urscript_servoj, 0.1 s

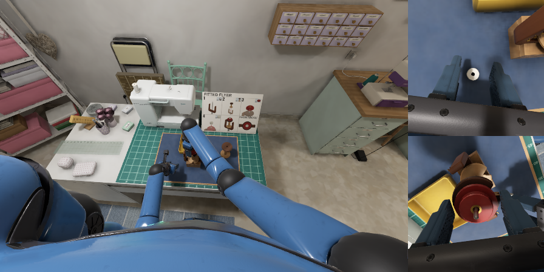R joints -38 36 55 0 -91 -34, 519 132 199, 0 0 -100, -95 30 0, 66. L joints 12 -11 90 15 -49 151, 463 249 77, 53 -9 -84, -17 -98 0, 42. Torso joints 788. Base. Camera 101 9 977, 56 7 -83, 13 -99 0
servoj([-0.6682, 0.6261, 0.9574, 0.0018, -1.5866, -0.5980]) # right
rq_move(75) # right
servoj([0.2012, -0.1956, 1.5649, 0.2657, -0.8475, 2.6412]) # left
rq_move(141) # left
set_torso([0.788])
set_base([0.000, 0.000, 0.0000])

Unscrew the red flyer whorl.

servoj([-0.6677, 0.6250, 0.9596, 0.0030, -1.5867, -0.1273]) # right
set_base([0.000, 0.000, 0.0001])
